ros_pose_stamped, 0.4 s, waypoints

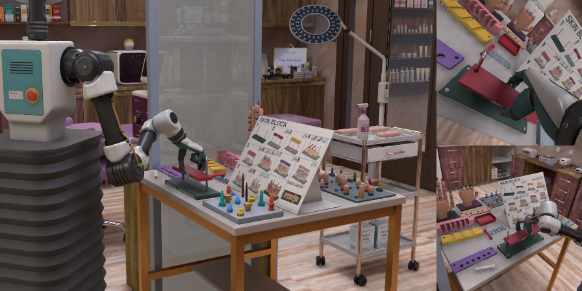R 391 -365 75, 1 -1 -100, 73 -69 1, 51, tips 15 15 124, 23 80 125, 6 81 125, -10 42 56, -22 42 50. Base. Camera -1642 -1113 588, 94 30 -19, 30 -95 0
pose: {position: {x: 0.3915, y: -0.3651, z: 0.0752}, orientation: {x: 0.918, y: 0.396, z: 0.004, w: 0.005}}
gripper: {position: 0.0507}
thumb: {thumb_x: 0.0150, thumb_y: 0.0149, thumb_z: 0.1241}
index: {index_x: 0.0234, index_y: 0.0805, index_z: 0.1252}
middle: {middle_x: 0.0061, middle_y: 0.0807, middle_z: 0.1248}
ring: {ring_x: -0.0104, ring_y: 0.0424, ring_z: 0.0559}
little: {little_x: -0.0221, little_y: 0.0420, little_z: 0.0505}
base: {forward: 0.0000, left: 0.0000, turn_left: 0.000}

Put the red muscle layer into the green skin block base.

pose: {position: {x: 0.3916, y: -0.3652, z: 0.0333}, orientation: {x: 0.918, y: 0.396, z: 0.005, w: 0.006}}
gripper: {position: 0.0362}
thumb: {thumb_x: 0.0154, thumb_y: 0.0259, thumb_z: 0.1231}
index: {index_x: 0.0234, index_y: 0.0750, index_z: 0.1252}
middle: {middle_x: 0.0056, middle_y: 0.0752, middle_z: 0.1243}
ring: {ring_x: -0.0106, ring_y: 0.0426, ring_z: 0.0558}
little: {little_x: -0.0214, little_y: 0.0412, little_z: 0.0511}
base: {forward: 0.0001, left: -0.0001, turn_left: 0.000}
